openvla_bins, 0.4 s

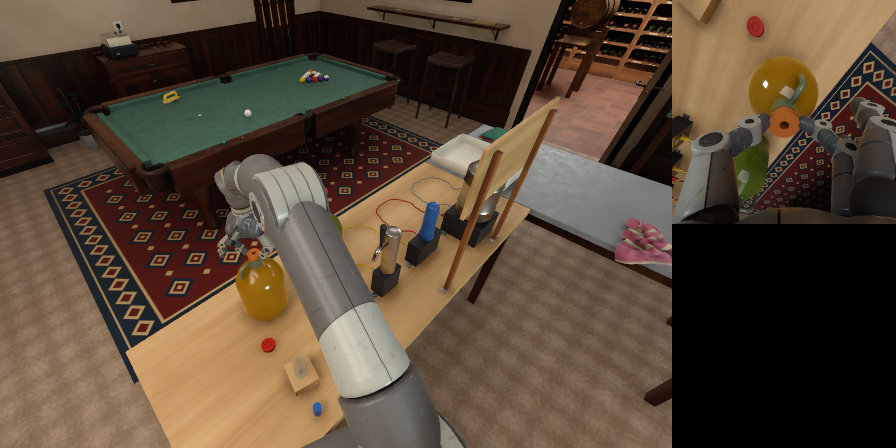R -263 91 1011, -1 73 68, -95 -21 21, 35, tips 0 -30 175, 30 95 176, 0 28 177, -30 94 176. Base. Camera 1027, 0 -74 -67

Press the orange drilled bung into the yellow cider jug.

128 134 134 128 128 128 33 128 129 128 128 128 128 128 127 127 128 128 128 128 128 128
